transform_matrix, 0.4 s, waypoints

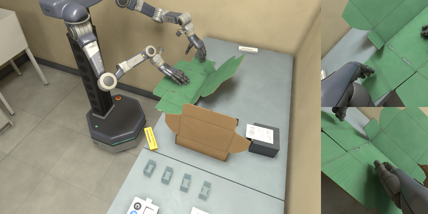R 536 -28 850, 19 0 -98, 98 1 19, 31, tips 55 104 75, 26 143 96, 4 155 100, -18 145 97, -39 121 88. L 598 189 915, -4 0 -100, -98 21 4, 96, tips 15 11 123, 21 -104 125, 4 -106 125, -13 -106 122, -28 -103 103. Base. Camera 880 -1022 1783, -26 61 -74, 92 40 0
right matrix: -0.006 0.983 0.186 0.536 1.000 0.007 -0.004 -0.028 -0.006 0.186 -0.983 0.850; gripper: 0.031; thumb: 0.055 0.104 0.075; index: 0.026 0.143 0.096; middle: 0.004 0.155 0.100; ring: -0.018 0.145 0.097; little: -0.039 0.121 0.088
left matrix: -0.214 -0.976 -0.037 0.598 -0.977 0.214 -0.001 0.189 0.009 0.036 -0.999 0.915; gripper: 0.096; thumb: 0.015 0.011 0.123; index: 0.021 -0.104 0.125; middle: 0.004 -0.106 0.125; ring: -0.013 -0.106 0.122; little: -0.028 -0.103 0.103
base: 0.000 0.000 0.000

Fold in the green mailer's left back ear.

right matrix: -0.008 0.987 0.163 0.535 1.000 0.009 -0.004 -0.028 -0.006 0.163 -0.987 0.846; gripper: 0.016; index: 0.026 0.143 0.098; middle: 0.005 0.146 0.109; little: -0.040 0.123 0.085
left matrix: -0.206 -0.978 -0.036 0.598 -0.979 0.206 0.005 0.190 0.002 0.036 -0.999 0.890; thumb: 0.015 0.012 0.123; index: 0.021 -0.106 0.125; ring: -0.012 -0.107 0.122; little: -0.028 -0.104 0.102
